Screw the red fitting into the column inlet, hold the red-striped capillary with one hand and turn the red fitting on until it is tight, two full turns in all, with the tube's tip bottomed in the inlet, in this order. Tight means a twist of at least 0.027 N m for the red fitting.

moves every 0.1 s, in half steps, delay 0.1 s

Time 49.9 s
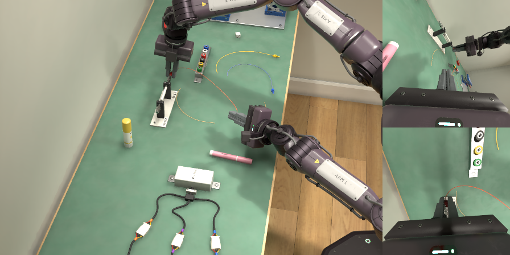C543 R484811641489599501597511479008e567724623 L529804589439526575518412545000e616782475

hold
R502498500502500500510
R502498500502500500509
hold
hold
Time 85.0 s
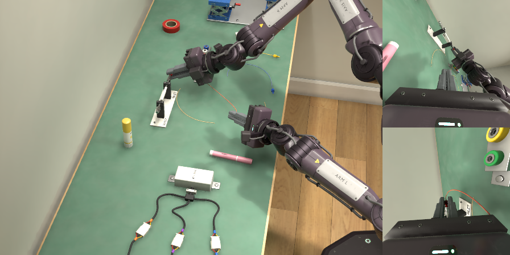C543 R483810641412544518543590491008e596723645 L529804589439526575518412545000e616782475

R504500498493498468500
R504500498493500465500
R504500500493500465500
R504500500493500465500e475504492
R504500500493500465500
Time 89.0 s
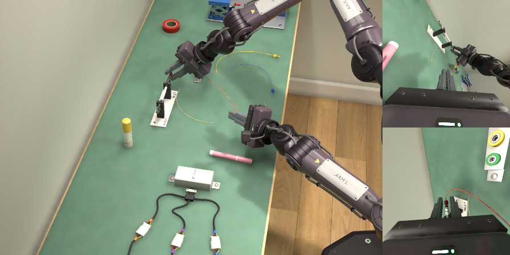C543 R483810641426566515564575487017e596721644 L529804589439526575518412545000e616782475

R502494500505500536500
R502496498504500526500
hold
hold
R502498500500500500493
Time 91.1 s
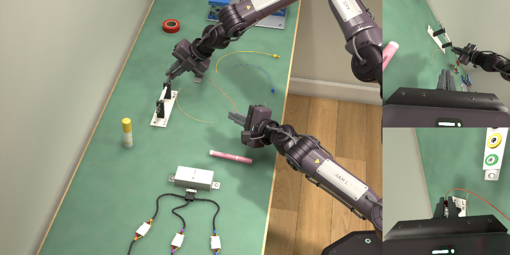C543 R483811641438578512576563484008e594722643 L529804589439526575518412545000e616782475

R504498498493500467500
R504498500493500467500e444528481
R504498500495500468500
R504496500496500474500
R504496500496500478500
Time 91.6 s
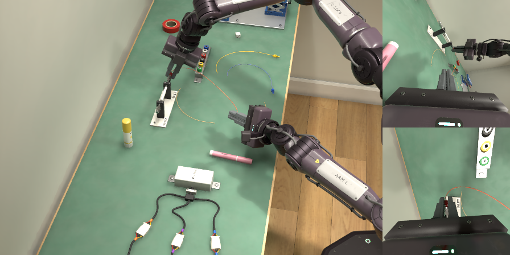C543 R484811641467594507592534481008e582728639 L529804589439526575518412545000e616782475

R504496502496500480500
R504498502496500480500
R504498502496500478500
R504498500496500482500e452484438
hold
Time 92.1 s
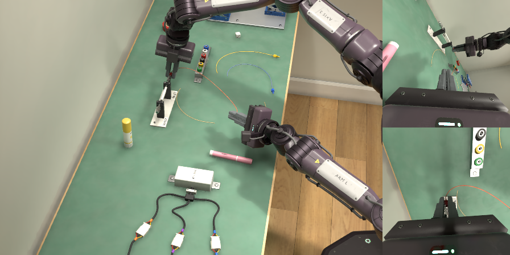C543 R484811641487599502597513480008e569727628 L529804589439526575518412545000e616782475

hold
hold
R502498500502500500509
hold
hold
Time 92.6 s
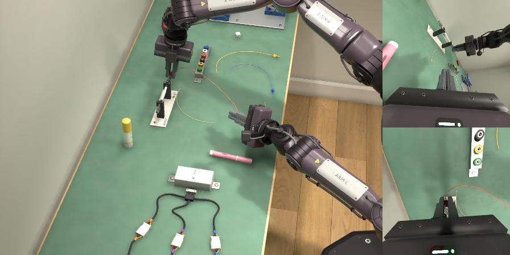C543 R484811641489599502597511480008e566725624 L529804589439526575518412545000e616782475

hold
hold
hold
hold
hold
R506488499
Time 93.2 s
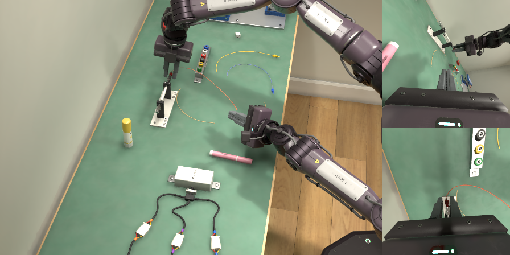C543 R484811641489599502597511480017e566725623 L529804589439526575518412545000e616782475

R510472499
R514454497500500502512
R520440496
R532428493500500500525 L504498500500500500533
R543420490
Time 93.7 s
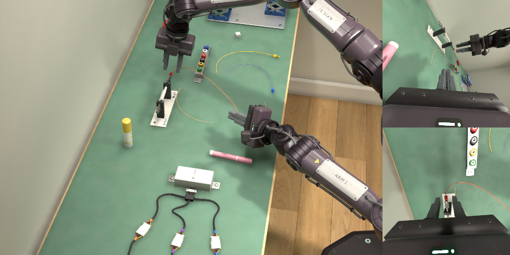C543 R486802640488599502597512480029e569721625 L529804589439526575518412545000e616782475

R545428492500500500523e534452501
R540444494e530454493
R528464495e515470491 L507490493500500500539
R514484497 L514476483
L522462474500500500527e501484466
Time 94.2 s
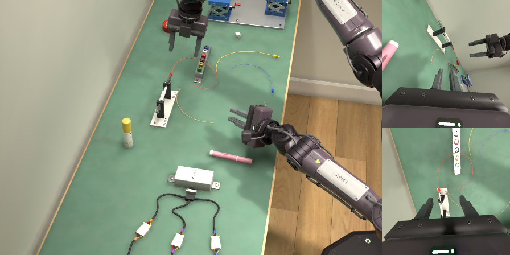C543 R495786639488599502597512480066e579710626 L529803589439526575518412545023e616782474

L527450465e502480456
L533442463500500500511e504482455
L535442463e506480455
L531448467500500500505e507482463
L524460474
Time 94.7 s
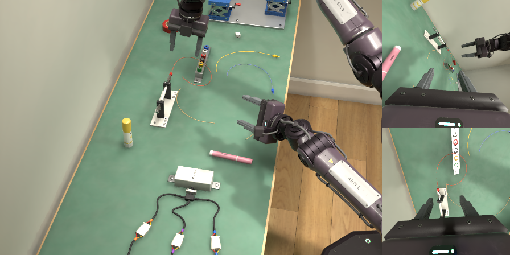C543 R495786638488599502597512480066e580710626 L536790580438526574517412545061e617777462

L515474485
L507488493
hold
L502498500
hold
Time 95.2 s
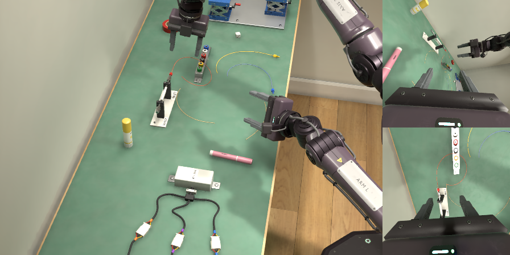C543 R495786639488599502597512480066e579710626 L540785576439526574517412545066e619775457

hold
hold
hold
hold
hold
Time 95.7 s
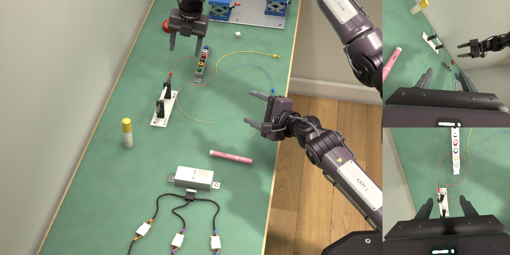C543 R495786639488599502597512480066e579710626 L539785576439526575517412545066e618775457

hold
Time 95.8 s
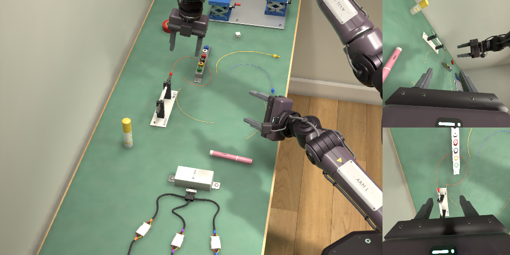C543 R495786639488599502597512480066e579710626 L539785576439526575517412545066e618775457

hold
hold
hold
hold
R504498498
done
